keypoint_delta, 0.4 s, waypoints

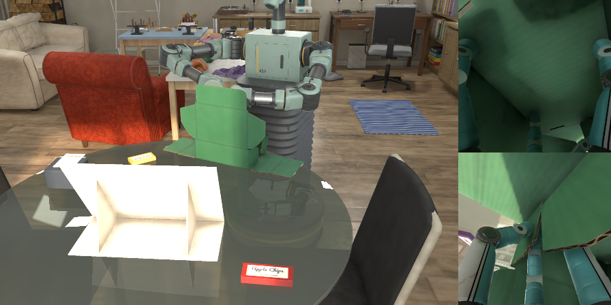R -119 714 1678, -20 90 -39, 89 0 -46, 0, tips 0 -10 145, 4 3 146, -5 3 145. L 18 747 1646, 0 100 0, -47 0 -88, 142, tips 0 82 146, 71 -40 146, -72 -41 146. Base. Camera 762, -1 41 91, 100 2 0

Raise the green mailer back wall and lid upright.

R497511495471501519529501488t500524484i469481470m529483473 L503434508506500510493499492t500496502i493503503m505504503 B500500500
